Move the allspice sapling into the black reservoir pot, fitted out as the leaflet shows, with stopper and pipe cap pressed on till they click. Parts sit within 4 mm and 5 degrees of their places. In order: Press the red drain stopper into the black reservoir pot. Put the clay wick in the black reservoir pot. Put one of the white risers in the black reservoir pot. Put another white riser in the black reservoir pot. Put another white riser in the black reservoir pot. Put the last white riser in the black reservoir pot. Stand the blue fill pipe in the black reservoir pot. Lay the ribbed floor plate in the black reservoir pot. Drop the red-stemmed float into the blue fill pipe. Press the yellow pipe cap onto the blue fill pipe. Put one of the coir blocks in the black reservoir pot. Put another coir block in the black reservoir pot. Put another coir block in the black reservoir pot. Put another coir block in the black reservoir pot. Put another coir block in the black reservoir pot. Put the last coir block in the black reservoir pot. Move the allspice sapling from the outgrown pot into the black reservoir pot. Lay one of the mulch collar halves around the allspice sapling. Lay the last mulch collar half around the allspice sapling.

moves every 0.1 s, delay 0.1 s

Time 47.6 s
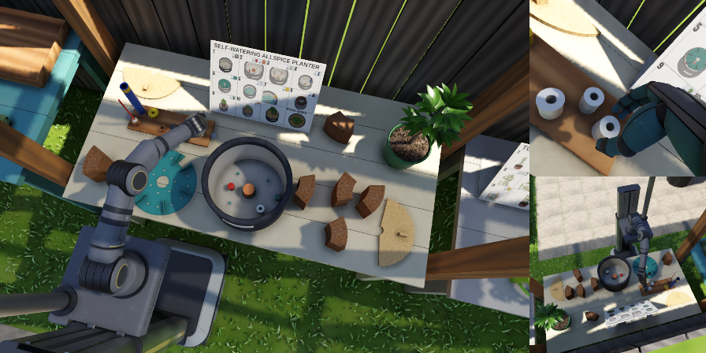C573 R431834397479597485521520596039t513513604i518565605m503565605e405743321

Rt500505500i500495500m500495500
Rt500504500i500495500m500495500
Rt500504500i500495500m500495500
Rt500504500i500495500m500495500
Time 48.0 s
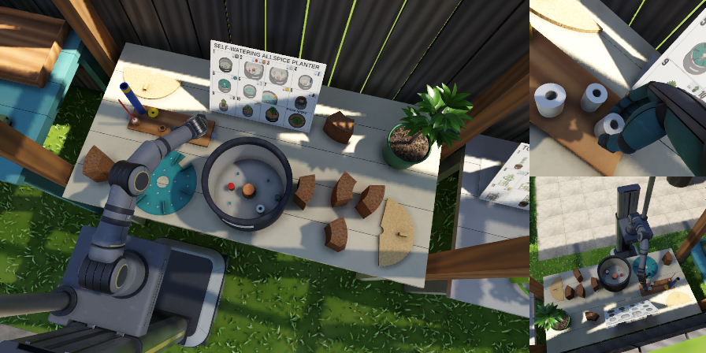C573 R431836397479597485522519596028t513519605i518559605m503559605e405744321

Rt500500499i500499500m500499500
Rt500506499i500497499m500499499
Rt501511497i500495498m500498498
Rt501515497i499492498m500496498
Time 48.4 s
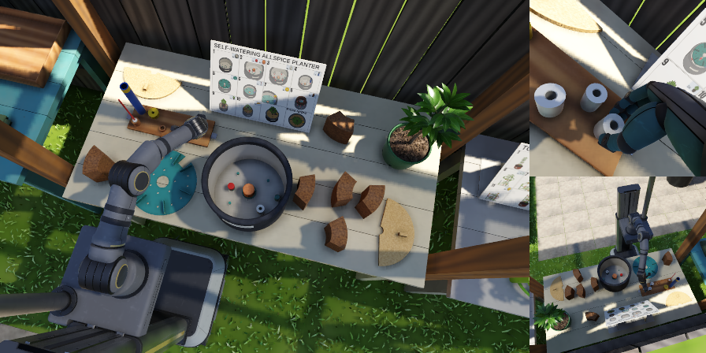C573 R431836397479597485522519596026t513519604i518558605m503558605e405743321

Rt501513497
Rm500495499
Ri500491498
hold
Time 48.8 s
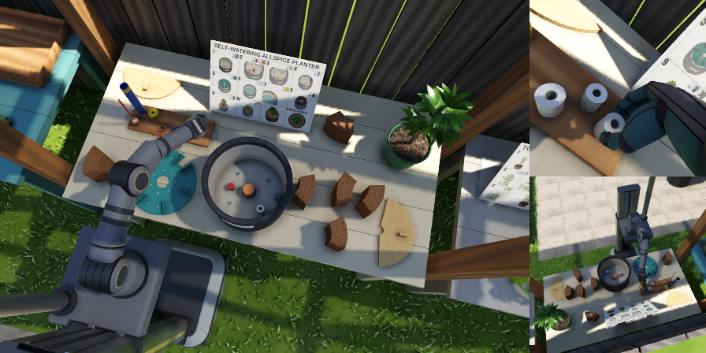C573 R431836397479597485522519596024t513521604i518558605m503557605e405743321

hold
R500485500
R500469500e491481497
R500450500
R500439500
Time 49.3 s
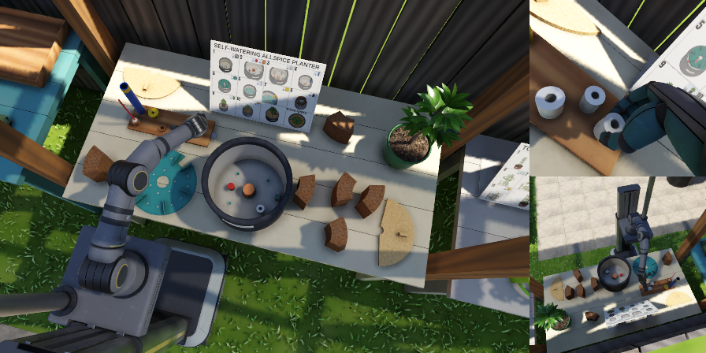C573 R431830397479597485522519596024t513521604i518557605m503557605e403738320

R501433499
R501431498500499500500
R502431494500495500500
R505433489500489500500
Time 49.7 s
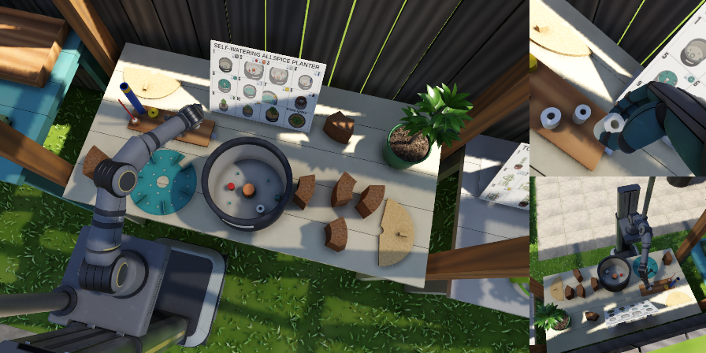C573 R431809396479597486521519596024t513521604i518557605m503557605e400726315

R510437479500482500500
R515443469500476500500
R519454458500473500500e513476478
R523466449500471500500
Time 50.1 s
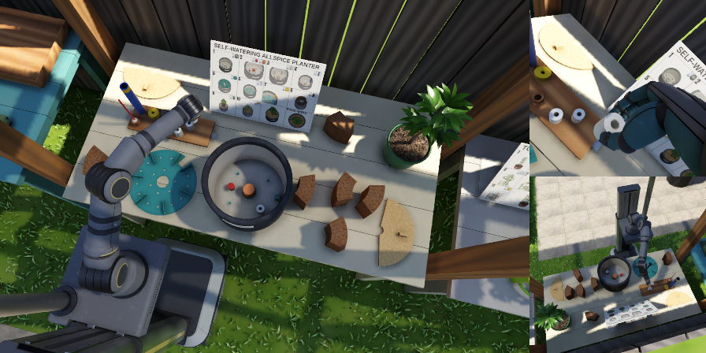C573 R435788389483597482502518598024t513521604i518557605m503557605e404717308

R525478443500471500500
R527488439500470501500
R528494438500470501500
R528498437499470501500
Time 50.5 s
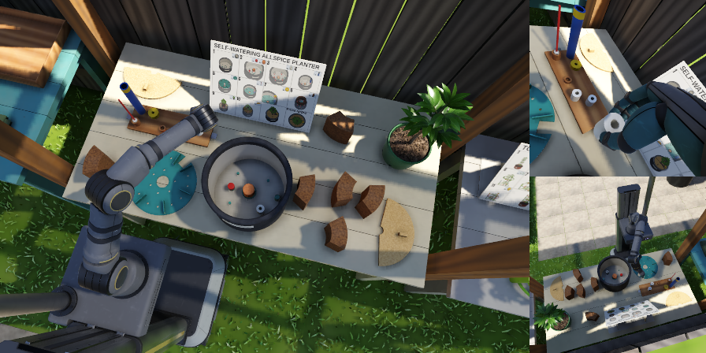C573 R443781371489597478470518594024t513521604i518557605m503557605e409711301

R528499437499471500500
R528501437500471500500
R528506437500470501500
R528512439500470501500
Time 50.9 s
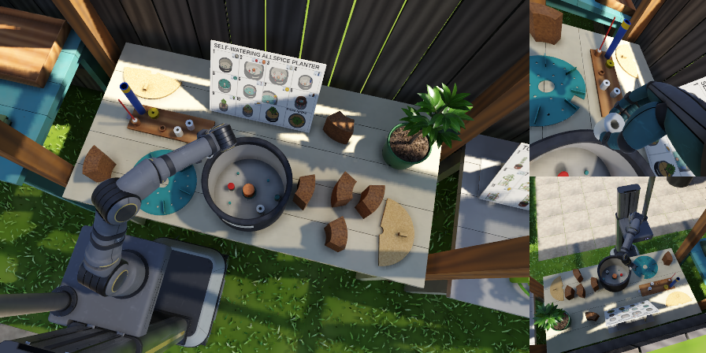C573 R453780350497597476441518579024t513521604i518557605m503557605e414709295

R525524443500470501500
R522536450500471500500
R517549460500474500500e518518508
R512558471499477500500
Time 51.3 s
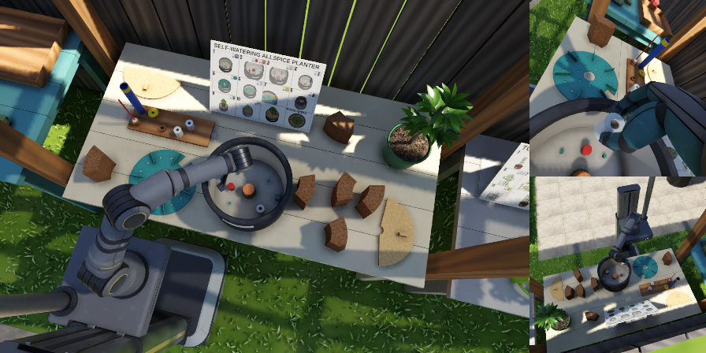C573 R462789332505597477418517555024t513521604i518557605m503557605e421712294

R508564482499484500500
R504567491499491500500
R502568496500496500500
R500566499
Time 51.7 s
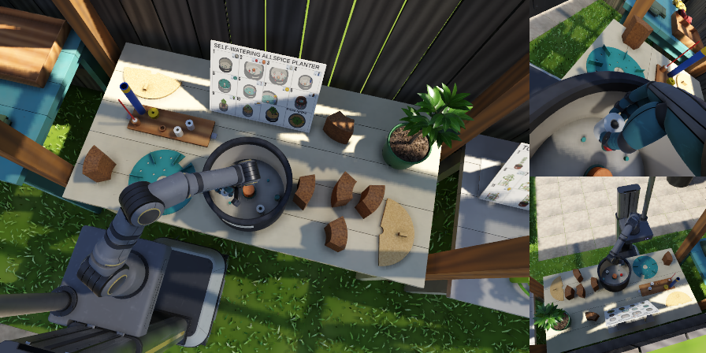C573 R464810326508597477410517539024t513521604i518557605m503557605e427722299

R500556500
R500543500
R500525501
hold
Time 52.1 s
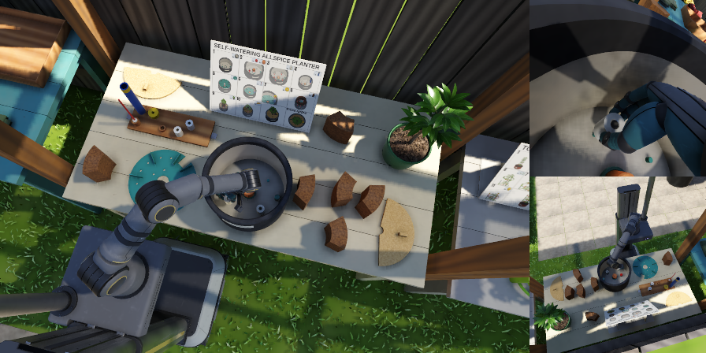C573 R465828326508597477409517538024t513521604i518557605m503557605e431731302

R500503500
hold
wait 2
R500502500
R500504499500500501500
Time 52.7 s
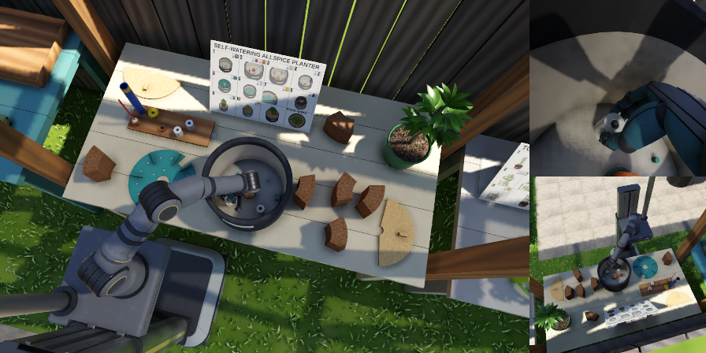C573 R465830326509597478409517539024t513521604i518557605m503557605e431731302

R500506499
R500506499
R500507500
R500507500
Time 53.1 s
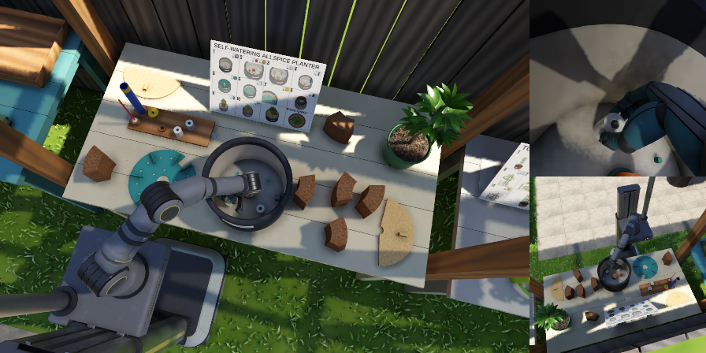C573 R465831326508597478409516539024t513521604i518557605m503557605e432733302

R500507500
R500506500
R500507500
R500507500
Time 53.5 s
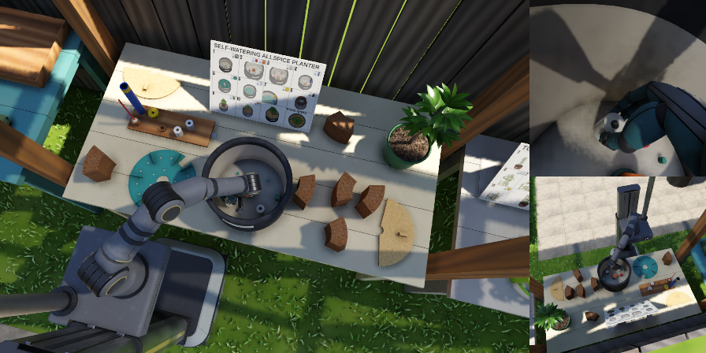C573 R465834326508597478409516539024t513521604i518557605m503557605e433734302

R500507500
R500506500
R500500500
R500499500
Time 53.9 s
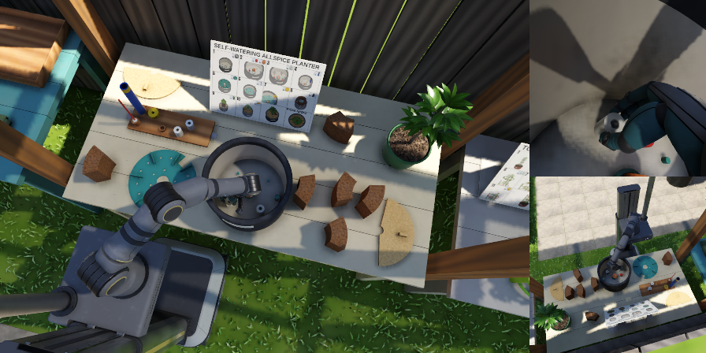C573 R465835326508597478409516539024t513521604i518557605m503557605e433735302

hold
hold
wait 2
Rt500512497i499492498m501496499
Rt500506499i499496499m501498499
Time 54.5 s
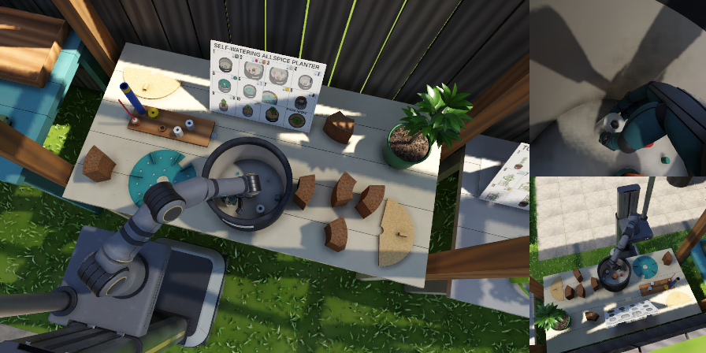C573 R465835326508597478409516539024t513521604i518557605m503557605e433735302

Rt500499500i501500500m499500500
Ri500501500m500501500
Rt500499500i500502500m500502500
Rt500498500i500502500m500503500
Rt500497500i500504500m500504500
Rt500495500i500505500m500506500
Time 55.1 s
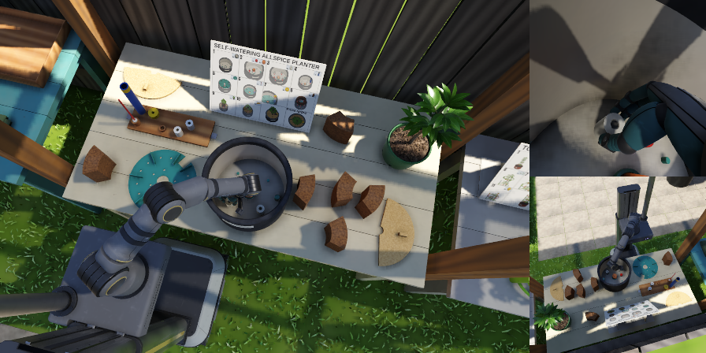C573 R465835325508597478409516539029t513518604i518560605m503560605e433735302

Rt500496500
Rt500498500
hold
R500490500
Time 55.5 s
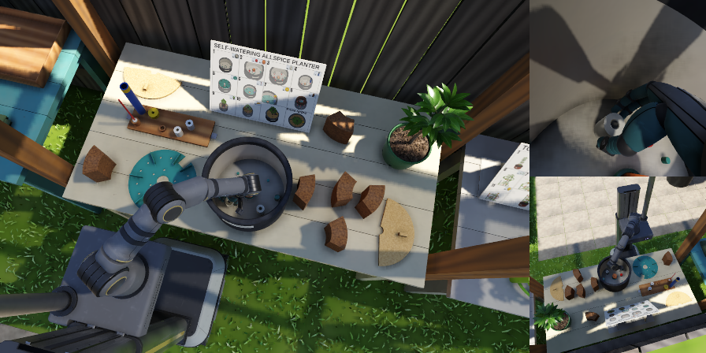C573 R465835326508597478409516539038t512514604i518564605m503565605e433735302

R500476500
R500458500
R500444500500500501500
R499435500
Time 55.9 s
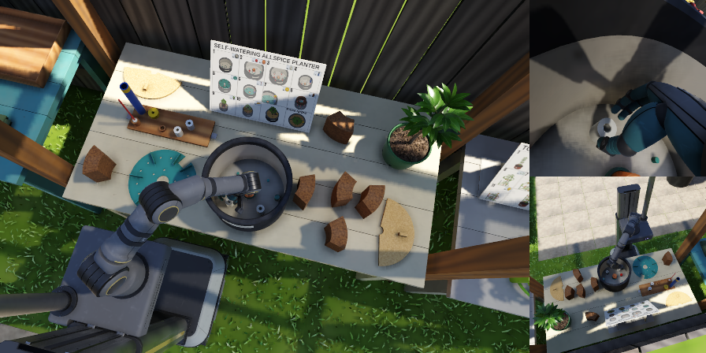C573 R465824326508597478409516539038t512514604i518564605m503565605e431728300

R500432500
R499431501501501500500t500498500i500502500m500502500
R498431502502502500500e480469486
R493433508503504500500
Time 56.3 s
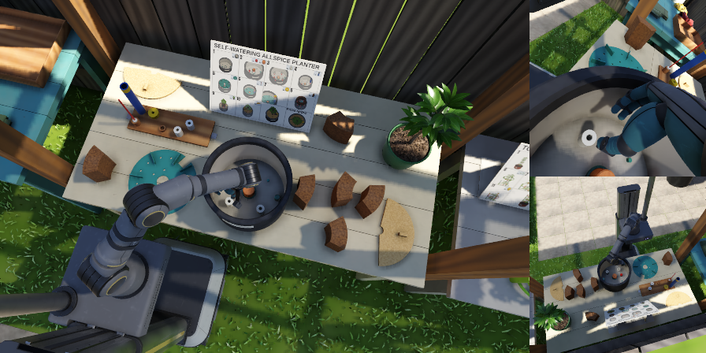C573 R464801326508597479409516540040t512513604i518565605m503566605e425716295

R487436516504504500500
R479446527505504499500
R471458537505504499500
R464473545505505499500
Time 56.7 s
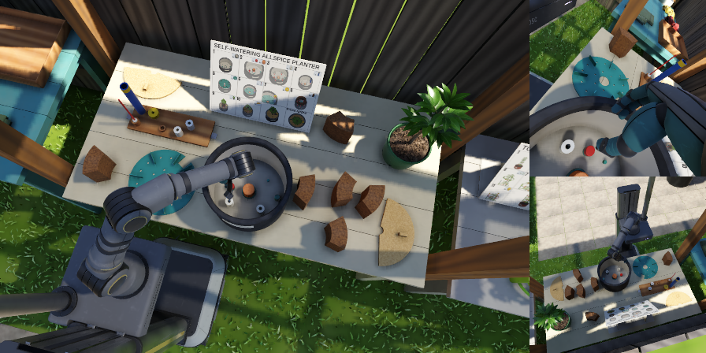C573 R458783333508598484412514544042t512512604i518566605m503567605e418708291

R460487550505505499500
R459498553506505499500
R458504554506505499500
R458507554506505499500
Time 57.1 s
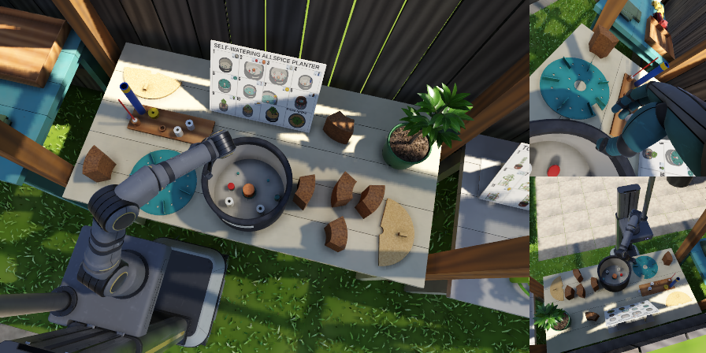C573 R445780350508599489415513550042t512512604i518566605m503567605e412706293

R457509554506505499500
R458510553505505498500
R458510554506505498500
R458510554506504498500
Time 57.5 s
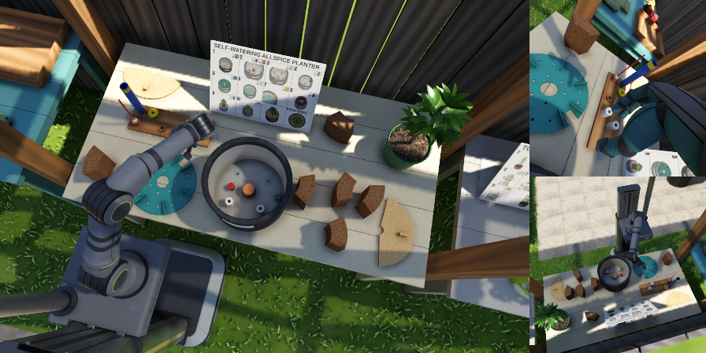C573 R431783368510599494418511556042t512512604i518566605m503567605e407708298

R458510554506504498500
R458513553506505498500e484516523
R460519551506505498500
R463529547506505498500
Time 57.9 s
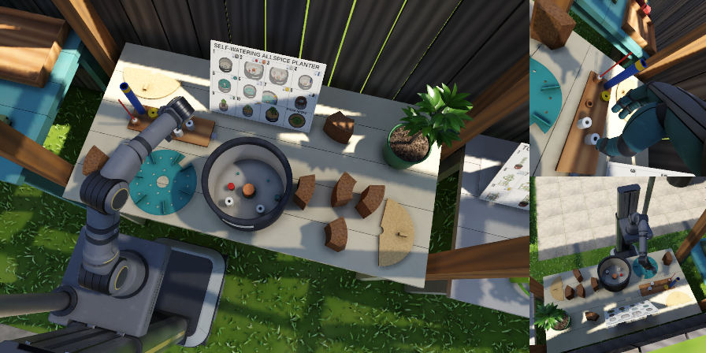C573 R416787385512599500421509561042t512512604i518566605m503567605e403713305

R467539542506505498500
R473549535506505497500
R479557526505505497500
R487563517505504497500
